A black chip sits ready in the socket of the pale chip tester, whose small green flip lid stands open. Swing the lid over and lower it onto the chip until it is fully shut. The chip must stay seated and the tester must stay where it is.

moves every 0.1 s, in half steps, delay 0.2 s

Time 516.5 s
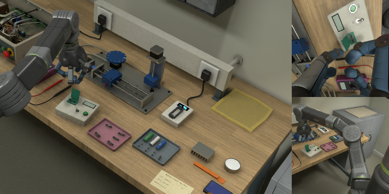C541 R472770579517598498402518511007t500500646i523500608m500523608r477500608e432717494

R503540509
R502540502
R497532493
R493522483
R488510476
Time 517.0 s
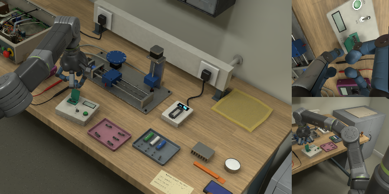C541 R473778581517598498402518511007t500500646i523500608m500523608r477500608e433720495

R484502469
R481502465
R481504463
R483508465
R484514469
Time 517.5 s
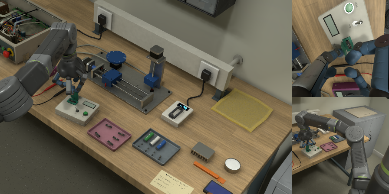C541 R470780575518598498402518511007t500500646i523500608m500523608r477500608e434717487

R488518474
R491520482
R494522487
R497522493e501498496
R499522496
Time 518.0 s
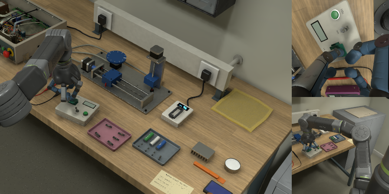C541 R467784569518598498402518511007t500500646i523500608m500523608r477500608e435715481

R498522498
R498522498t500499501
hold
hold
R496516497t500497502
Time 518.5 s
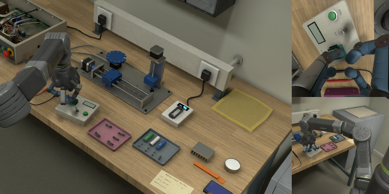C541 R467785568518598499402518511005t500502645i523500608m500523608r477500608e435715481

R494498497
R492474497
R485436492
R475402490
R462390484t500501499
R452396481
R452416481
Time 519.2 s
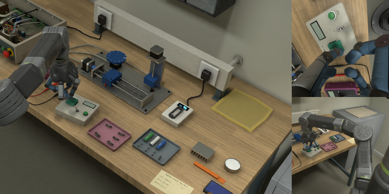C541 R464774567518598498402518511008t500499647i523500608m500523608r477500608e431709478

R458438483
R475466490
hold
hold
R500500500
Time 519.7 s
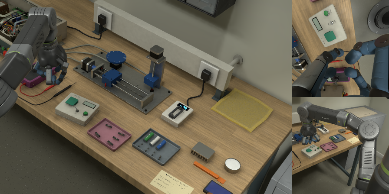C541 R455759564518598498402518511007t500500646i523500608m500523608r477500608e427703475

hold
Rt500499501i500500501m500500501r500500501
Rt500487505i503500511m500503511r496500511
Rt500461509i520500531m500520531r480500531
Rt500434505i546500537m500546537r454500537
Rt500433495i555500524m500555524r445500524
Ri538500508m500538508r462500508
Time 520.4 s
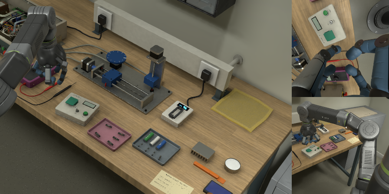C541 R455759564517598498402517511046t500473655i534500632m500535632r465500632e427703475

Rt500479493i521500499m500521499r479500499
Ri508500498m500508498
hold
Rt500499499
hold
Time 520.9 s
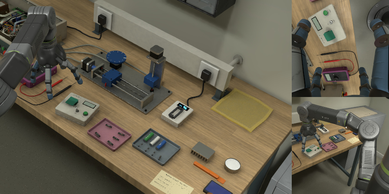C541 R455759564517598498402517511150t500415647i585500647m500585647r414500647e427703475

hold
hold
hold
hold
hold
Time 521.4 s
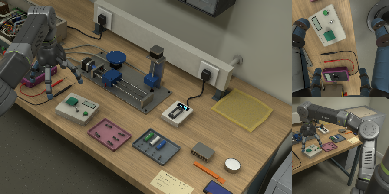C541 R455759564517598498402517511150t500414646i586500646m500586646r414500647e427703475

hold
hold
hold
hold
hold
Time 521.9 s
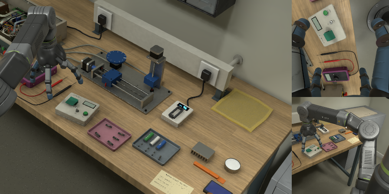C541 R455759564517598498402517511150t500414646i586500646m500586646r414500647e427703475

done
